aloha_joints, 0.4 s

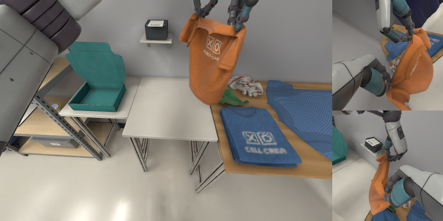R joints 136 55 -76 111 86 -94 51, 670 -221 478, -12 0 -99, 99 7 -12, 0, tips 22 52 151, 29 71 154, 6 67 152. L joints 126 11 -68 64 97 -76 -46, 856 -143 479, 34 0 -94, 6 100 3, 0, tips 23 -52 151, 31 -69 155, 6 -64 152. Torso joints 432. Base. Head 0 48. Camera 217 0 583, 67 0 -74, 0 -100 0
[2.204, 0.200, -1.194, 1.122, 1.696, -1.322, -0.797, 0.00, 0.023, -0.052, 0.151, 0.031, -0.069, 0.155, 0.006, -0.064, 0.152, 2.366, 0.968, -1.329, 1.932, 1.507, -1.639, 0.893, 0.00, 0.022, 0.052, 0.151, 0.029, 0.071, 0.154, 0.006, 0.067, 0.152, 0.432, 0.000, 0.000, 0.000, 0.000, 0.839]

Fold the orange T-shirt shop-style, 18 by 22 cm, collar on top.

[2.217, 0.089, -1.188, 0.996, 1.688, -1.348, -0.968, 0.00, 0.025, -0.074, 0.142, 0.029, -0.051, 0.147, 0.006, -0.061, 0.150, 2.376, 0.964, -1.342, 1.925, 1.490, -1.689, 0.956, 0.00, 0.025, 0.073, 0.142, 0.029, 0.055, 0.148, 0.006, 0.064, 0.150, 0.432, 0.000, 0.000, 0.000, 0.000, 0.839]
